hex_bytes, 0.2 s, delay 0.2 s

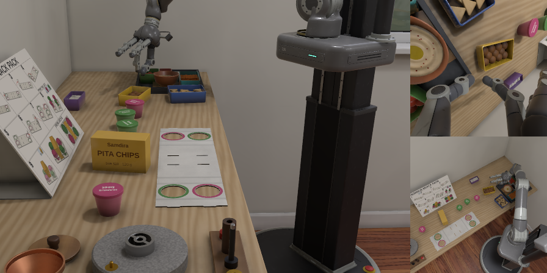R -245 418 1871, -20 87 -46, -38 -50 -78, 16, tips 0 -21 175, 30 125 157, 0 19 178, -30 125 157. Base. Camera 521, 1 35 94, 100 -2 0

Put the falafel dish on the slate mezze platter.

85788689F7C2863733E56800800800800800800800800800800800800800800800
